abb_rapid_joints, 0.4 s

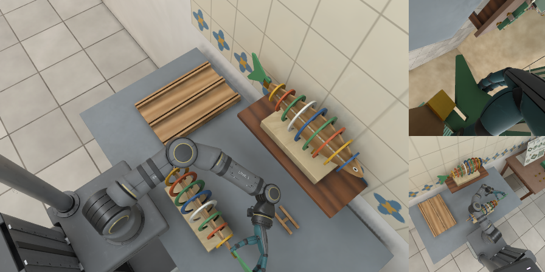R joints -10 81 -61 78 -18 81 22, 292 -327 187, -100 0 1, -1 -100 -8, 73, tips 13 -3 104, 17 81 105, 3 85 105. Torso joints 585. Base. Camera 179 -303 1145, 25 35 -90, 80 -60 -1
MoveAbsJ [-9.5,80.9,-61.1,78.3,-18.4,80.7,21.9], vmax, fine, tool0;
g_MoveTo 73.4;
Set_thumb [13.0,-2.9,104.3];
Set_index [17.4,80.7,104.8];
Set_middle [3.4,85.5,105.0];
Set_torso [585.0];
Set_base [0.0,0.0,0.0];

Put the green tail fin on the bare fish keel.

MoveAbsJ [-9.2,81.6,-60.6,77.8,-18.1,80.7,22.5], vmax, fine, tool0;
g_MoveTo 58.4;
Set_thumb [12.5,6.0,105.4];
Set_index [17.6,76.6,105.3];
Set_middle [2.6,81.2,105.4];
Set_base [0.0,0.1,0.0];
